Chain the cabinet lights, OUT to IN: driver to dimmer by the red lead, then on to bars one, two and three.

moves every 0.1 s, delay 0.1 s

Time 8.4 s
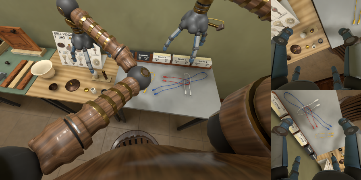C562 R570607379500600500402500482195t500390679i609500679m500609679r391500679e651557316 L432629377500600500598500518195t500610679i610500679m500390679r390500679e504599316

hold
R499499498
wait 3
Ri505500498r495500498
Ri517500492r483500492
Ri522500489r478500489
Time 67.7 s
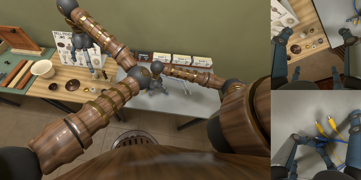C562 R535699356502600499531500595009t500486662i637500665m500515662r372500671e629623316 L432628378500600500598500518195t500610679i610500679m500390679r390500679e505599316

R500483499t500504498i492500505r509500505
R505483499t500502499i492500505m500497498
R511485500500501500500t500502500i493500504
R520491501500502500500i493500504r503500501
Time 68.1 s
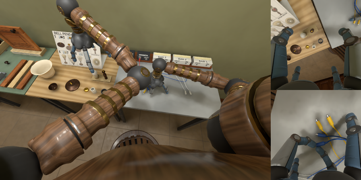C562 R537692356500600500531500595005t500488661i627500672m500513661r381500676e631621315 L432628378500600500598500518195t500610679i610500679m500390679r390500679e505599316

R527496501500503500500m500496498e518491485
R530500501500504500500t500502499i495500502r502500501e518491483
R529503501500503500500r501500500
R522505501500502500500t500501500m500498499r499500500
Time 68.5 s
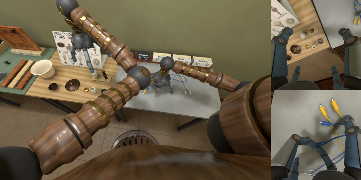C562 R548691357500600500536500593005t500488661i620500675m500513661r384500677e639618309 L432628378500600500598500518195t500610679i610500679m500390679r390500679e504599316

R515508500500502499500i502500499r495500497
R507513500499501498500i505500497r492500496
R501516499499500498500i506500497r492500496
R499513499i505500497m500498499r494500497
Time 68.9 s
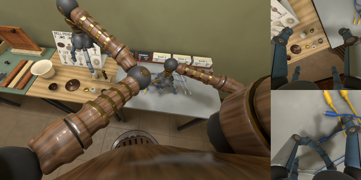C562 R554696358501600499538501593003t500489661i622500674m500512661r379500674e642618304 L432628378500600500598500518195t500610679i610500679m500390679r390500679e504599316

R499508499t500501499
Rt500498500i504500498m500501500r495500497
R499505499t500493501i510500494m500507502r490500493
Rt500489502i511500492m500511503r488500492
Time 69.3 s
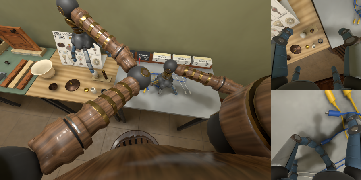C562 R554698358500600499537500593003t500488661i630500670m500511660r371500670e641619303 L432628378500600500598500518195t500610679i610500679m500390679r390500679e504599316

Ri515500489
Ri512500490m500506501r492500494
Ri510500491r491500493
Ri503500497r493500494
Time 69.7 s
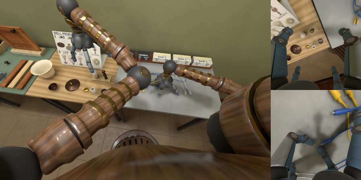C562 R554700358501600499537501593022t500479663i644500659m500520663r361500663e641619303 L432628378500600500598500518195t500610679i610500679m500390679r390500679e504599316

Ri500500501
Rr499500499
hold
R500496499
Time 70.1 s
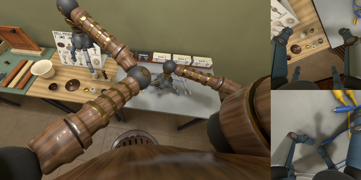C562 R554700358501600499537500593024t500478663i648500656m500522663r354500657e641619304 L432628378500600500598500518195t500610679i610500679m500390679r390500679e504599316

R500492499t500502500m500498500
R500483498500502500500t500502499i499500500m500497499r501500501
R500475498500506500500t500502500i501500499m500498500r499500500e504493501
R503473497501511501500t500501499i501500499m500498499r501500500e505495496
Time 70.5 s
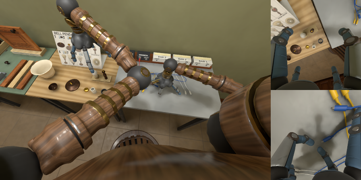C562 R554696358501600499538501592021t500480663i645500659m500521663r354500658e641618304 L432628378500600500598500518195t500610679i610500679m500390679r390500679e504599316

R505476495501515501500t500503498i500500499m500496497r504500503e506500491
R506484494500512501500t500500501i504500497m500500501r500500499
R505493495500505500500t500500501i504500496r497500497
R503498497500501500500i505500496m500502502r497500498
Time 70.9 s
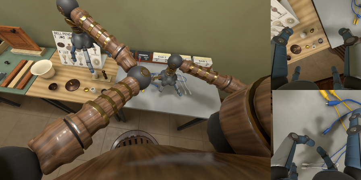C562 R557686356500600500555501583017t500481662i642500661m500518662r361500663e644617300 L432628378500600500598500518195t500610679i610500679m500390679r390500679e504599316

Ri504500496r497500497
Rr495500496
R499499499i501500499r495500496
hold
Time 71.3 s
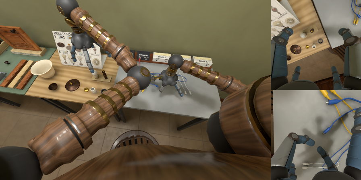C562 R557686356500600500555501583019t500481663i646500657m500519663r357500660e644617299 L432628378500600500598500518195t500610679i610500679m500390679r390500679e504599316

hold
R492501504r499500499
R484503510500500499500
R476508517499500498500
R471512520499499498500
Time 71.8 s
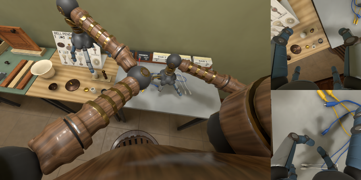C562 R554687358500600499555500583019t500481663i646500658m500519663r356500659e641618303 L432628378500600500598500518195t500610679i610500679m500390679r390500679e504599316

R472515519499499498500
R479518514e479506521
R487518508
R494516503
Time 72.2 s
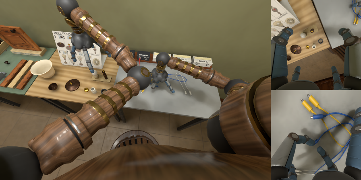C562 R544694366503600497555501584019t500481663i646500658m500519663r356500659e631622315 L432628377500600500598500518195t500610679i610500679m500390679r390500679e505599316

R498512500
R498507499
hold
R499500499
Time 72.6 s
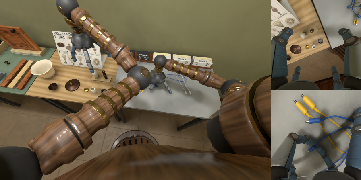C562 R542699368503600497555501584019t500481663i646500658m500519663r356500659e629624315 L432628377500600500598500518195t500610679i610500679m500390679r390500679e505599316

Rt500503500m500497500
R500499499t500505500m500495500
hold
Rt500505500m500495500
